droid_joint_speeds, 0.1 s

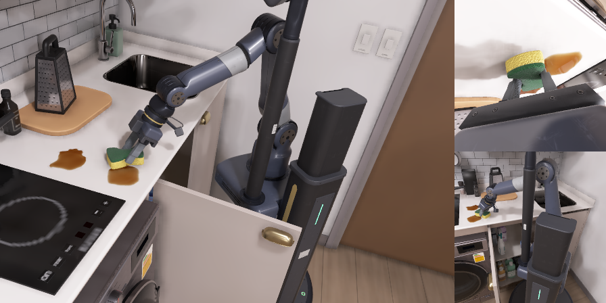R joints -91 24 87 -5 37 9, 66 541 486, 5 53 -85, -100 8 -1, 40. Torso joints 426. Camera -806 841 1123, 68 -50 -54, -51 -85 15

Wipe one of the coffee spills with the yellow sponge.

[-0.17, 0.01, -0.04, -0.15, 0.05, 0.26, 0.67, 0.000]
